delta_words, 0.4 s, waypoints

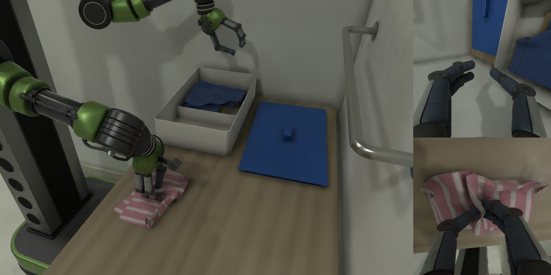R -134 557 544, 3 100 -1, -38 0 -92, 0, tips 0 -9 145, 12 5 147, -12 6 146. L 96 353 1011, 70 67 -23, -64 74 21, 27, tips 0 22 145, 12 -21 146, -12 -22 146. Base. Camera 574, 0 58 81, 100 1 0

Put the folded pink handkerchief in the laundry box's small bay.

R up 11 away 1 tipaway 0t500532478i500473484m500474485 L right 0 close 1t500500500i500500501m500500500 B500500500
